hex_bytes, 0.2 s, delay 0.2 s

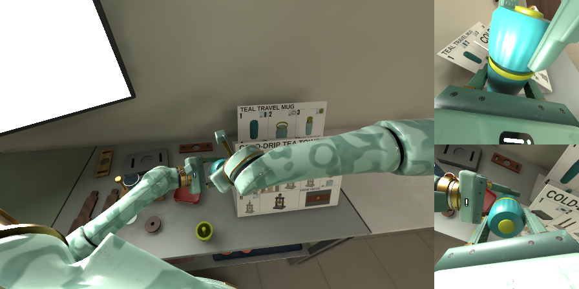R 20 410 290, -19 80 57, 76 -24 60, 68. L 17 470 333, 90 25 36, 15 59 -79, 67. Base. Head 22 46. Camera 669, 0 72 70, 100 0 0

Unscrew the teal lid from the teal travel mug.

8018077F68067FE2C07EB8008008008008008007DC800800800800800
